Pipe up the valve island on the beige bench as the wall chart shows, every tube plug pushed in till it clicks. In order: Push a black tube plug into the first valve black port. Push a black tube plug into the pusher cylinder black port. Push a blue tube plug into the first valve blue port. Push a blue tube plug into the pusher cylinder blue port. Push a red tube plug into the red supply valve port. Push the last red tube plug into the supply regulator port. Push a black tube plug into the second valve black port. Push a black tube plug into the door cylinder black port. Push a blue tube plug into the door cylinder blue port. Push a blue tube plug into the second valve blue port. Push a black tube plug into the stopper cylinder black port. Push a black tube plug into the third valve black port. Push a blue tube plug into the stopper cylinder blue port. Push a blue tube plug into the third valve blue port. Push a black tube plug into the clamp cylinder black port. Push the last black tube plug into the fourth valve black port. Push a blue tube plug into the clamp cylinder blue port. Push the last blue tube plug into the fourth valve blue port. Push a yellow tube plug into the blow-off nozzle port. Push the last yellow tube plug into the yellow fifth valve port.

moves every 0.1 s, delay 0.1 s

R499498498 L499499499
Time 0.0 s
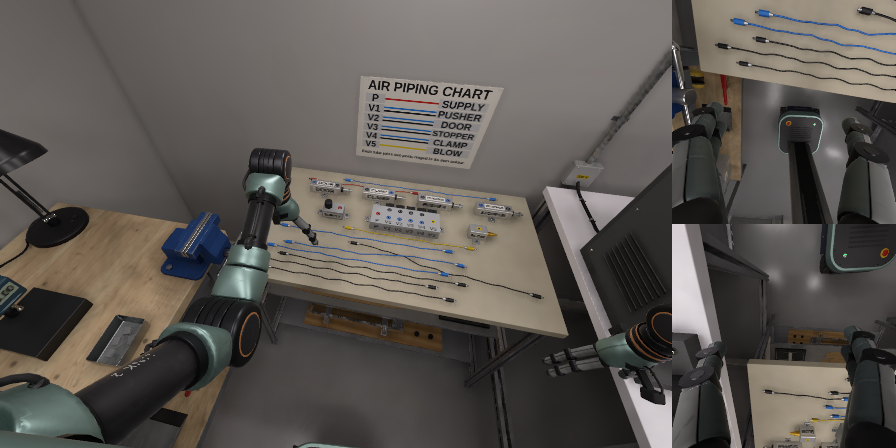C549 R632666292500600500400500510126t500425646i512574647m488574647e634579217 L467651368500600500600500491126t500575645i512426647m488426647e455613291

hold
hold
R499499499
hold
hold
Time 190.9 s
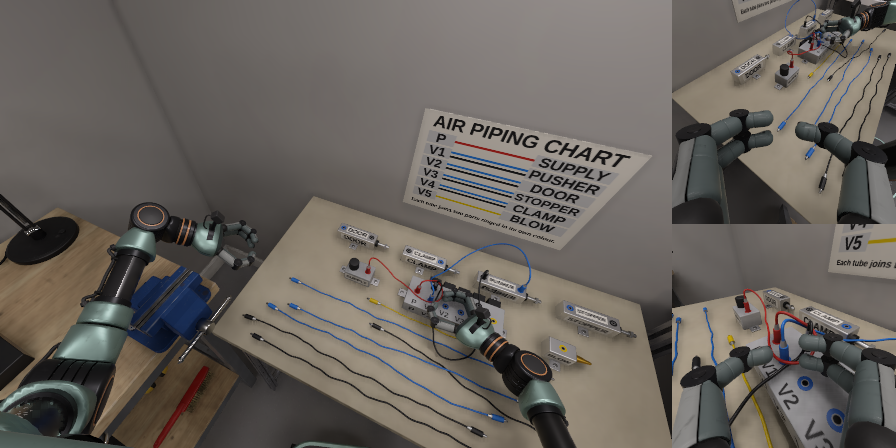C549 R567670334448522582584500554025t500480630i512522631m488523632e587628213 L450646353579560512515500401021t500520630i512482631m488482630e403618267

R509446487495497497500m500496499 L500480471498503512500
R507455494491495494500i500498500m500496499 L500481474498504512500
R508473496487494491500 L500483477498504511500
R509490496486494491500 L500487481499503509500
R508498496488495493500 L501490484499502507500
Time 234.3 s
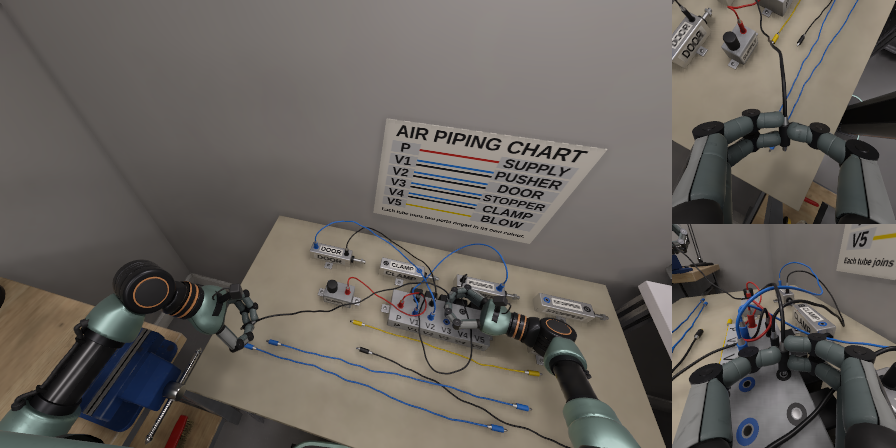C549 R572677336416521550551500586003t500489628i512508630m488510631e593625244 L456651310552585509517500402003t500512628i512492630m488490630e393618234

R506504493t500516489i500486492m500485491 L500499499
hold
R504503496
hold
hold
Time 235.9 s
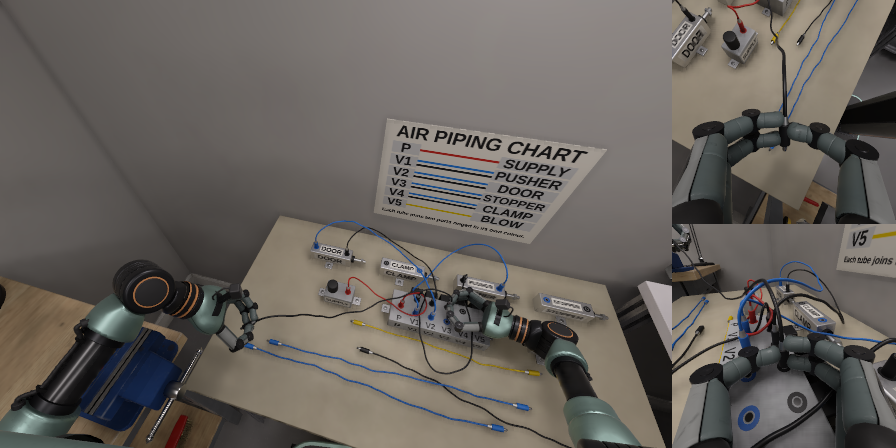C549 R573679336416520550551499586004t500488629i512508629m488510632e593624247 L456651310552585509517500402003t500512628i512492630m488490630e393618235

hold
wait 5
Ri500487493
Rt500511493i500493496m500491493
Rt500500499i500504500m500501498
Rt500492501i500510501m500508499
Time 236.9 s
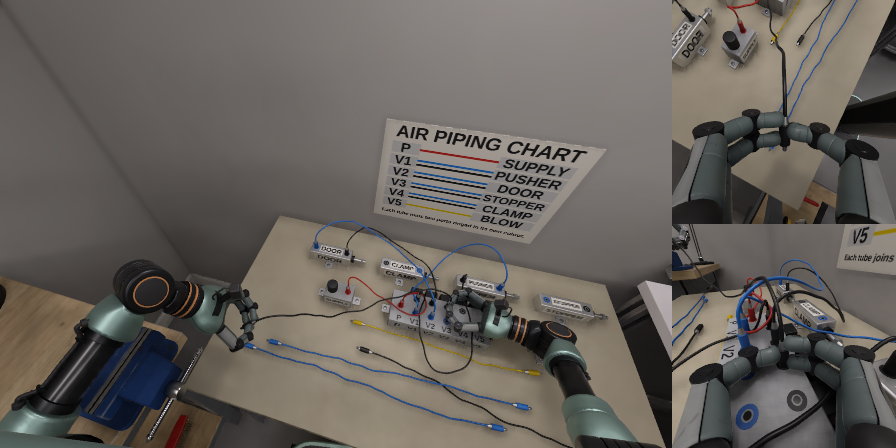C549 R573679336416520550551499586004t500488629i512508629m488510631e593624247 L456651310552585509517500402003t500512628i512492630m488490630e393618235

Rt500491502i500511502m500509500
Rt500491501i500510501m500509500
Rt500497500i500504501m500510502
Rt500500499i500501500m500510502
R505504497i500499500m500510503
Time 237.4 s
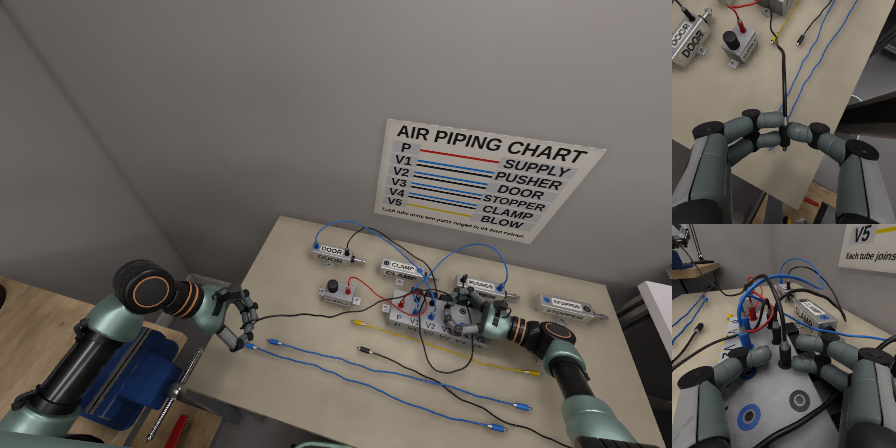C549 R573680336416521550551499586021t500479630i512519631m488515628e593624247 L456651310552585509517500402003t500512628i512492630m488490630e393618235

R513499493
R519490489m500508504
R517476487500501500500
R511464486500502499500m500501501
R503461485499503498500m500495499
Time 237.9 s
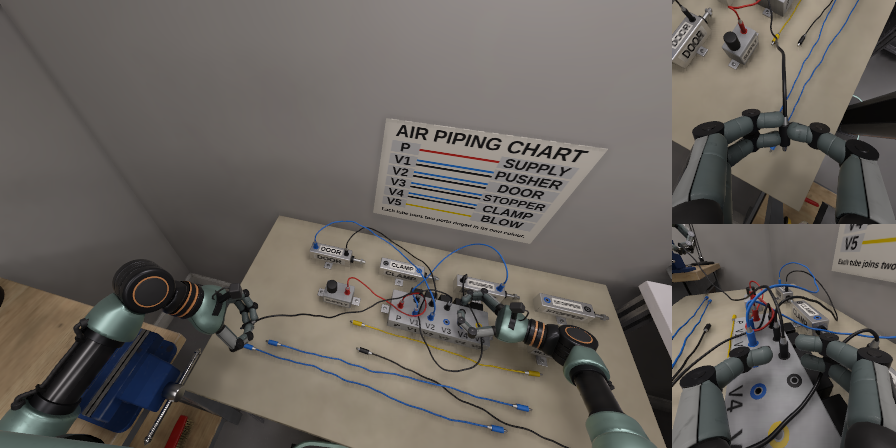C549 R579671330417523551552499585025t500480629i512519631m488525632e599623234 L456651310552585509517500402003t500512628i512492630m488490630e392617234

R493464486498506497500m500494498
R486467487497507496500
R482470486496508495500m500497499
R477477482495510494500
R471484478494512493500
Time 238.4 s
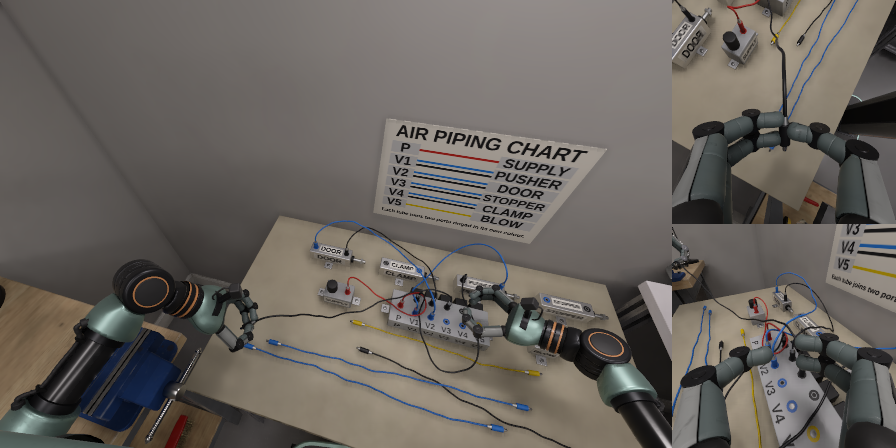C549 R572655323428535560564500577022t500480629i512519631m488519631e610614211 L456651310552585509517500402003t500512628i512492630m488490630e392618234

R470487477494513493500
R472492479494512494500
R475498482494510495500
R476501483494510495500
R476503482493511495500
